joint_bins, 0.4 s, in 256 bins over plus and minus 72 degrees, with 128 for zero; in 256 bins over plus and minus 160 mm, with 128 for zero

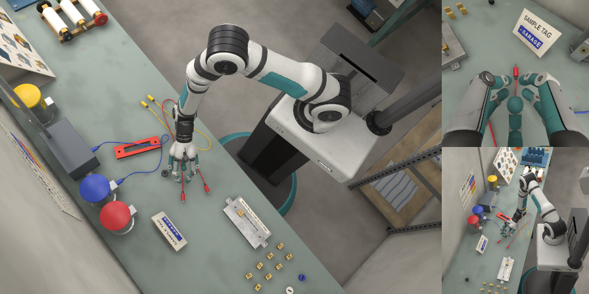R joints 57 61 112 75 50 -28, 425 -218 61, 56 51 -65, 0 -79 -61, 28, tips 0 -24 147, 23 -8 146, 12 17 147, 12 -17 93, -19 -7 147. Torso joints 872. Base. Camera 712 -63 1323, -35 -9 -93, -62 77 16

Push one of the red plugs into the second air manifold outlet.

127 129 127 130 128 127 42 128 128 128 128 128 128 128 128 128 128 128 128 128 129 128 128 128 128 128
